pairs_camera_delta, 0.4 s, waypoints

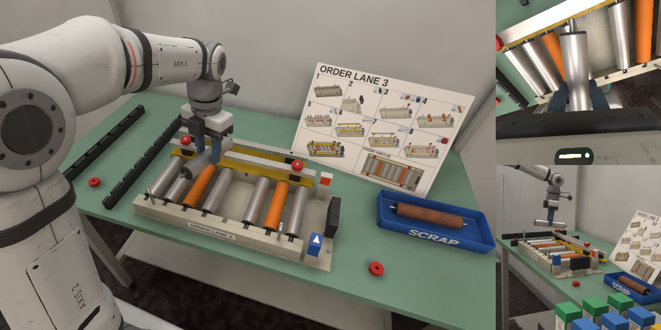R -95 -24 647, -5 78 62, 84 37 -39, 35. Base. Camera 616, 1 -71 -71

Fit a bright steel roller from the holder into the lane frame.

position x=+59 y=+47 z=+0 rotation rx=-1.1 ry=-10.8 rz=-8.5 grip=-35 | base forward=+0 left=+0 turn_left=+0.0
